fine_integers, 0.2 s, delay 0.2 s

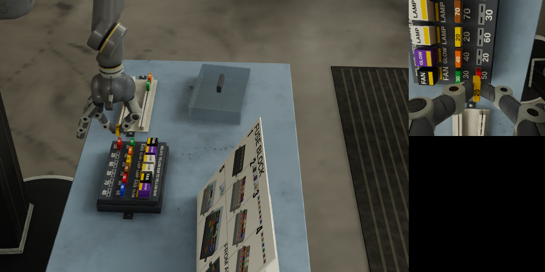R 389 -291 973, 0 0 -100, -100 9 0, 2, tips 0 -14 175, 30 95 176, 0 11 177, -30 95 176. Camera 574 -1607 2027, 3 77 -64, 100 -4 0
38922,-29072,97263,21185,-23172,-25,209,0,-1410,17458,3034,9463,17610,0,1129,17733,-3034,9532,17645

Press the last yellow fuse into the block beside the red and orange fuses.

38257,-31701,93601,21158,-23171,26,0,0,571,16433,3034,9425,17627,0,-2122,15884,-3034,9493,17662
